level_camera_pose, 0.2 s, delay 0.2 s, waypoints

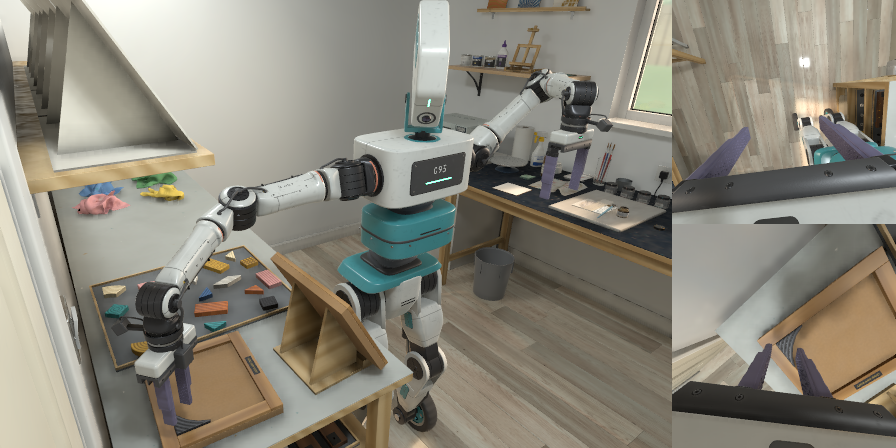R -315 718 683, 0 100 0, 26 0 97, 45. L 627 422 1187, 0 100 0, -83 0 -55, 128. Base. Camera 804, 0 41 91, 100 -1 0
R421680421500600500526500597045 L657606547500600500417500445128 B500500500

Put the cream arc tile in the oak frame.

R421680421500600500526500596045 B489500500
